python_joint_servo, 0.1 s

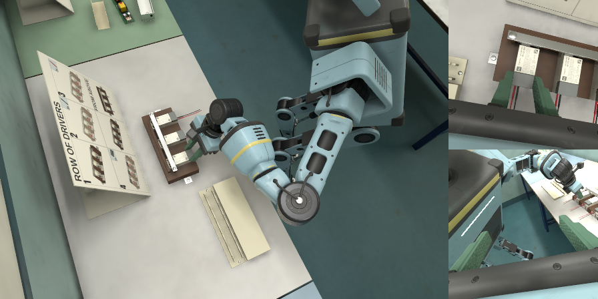R joints 88 30 -26 113 -51 88 -26, 367 -78 349, -44 82 -35, 89 44 -10, 110. L joints 68 76 -49 131 -133 89 87, 447 412 61, 40 29 -87, 59 -81 -1, 32. Torso joints 382. Base. Camera 343 835 1005, 1 -44 -90, -98 -19 9
right.servo_j([1.544, 0.529, -0.461, 1.967, -0.897, 1.529, -0.456])
right.gripper.move(0.110)
left.servo_j([1.182, 1.333, -0.849, 2.291, -2.327, 1.552, 1.512])
left.gripper.move(0.032)
torso.move(0.382)
base.move(0.000, 0.000, 0.000)

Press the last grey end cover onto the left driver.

right.servo_j([1.543, 0.529, -0.461, 1.966, -0.898, 1.529, -0.457])
left.servo_j([1.187, 1.334, -0.846, 2.292, -2.320, 1.557, 1.509])
left.gripper.move(0.046)
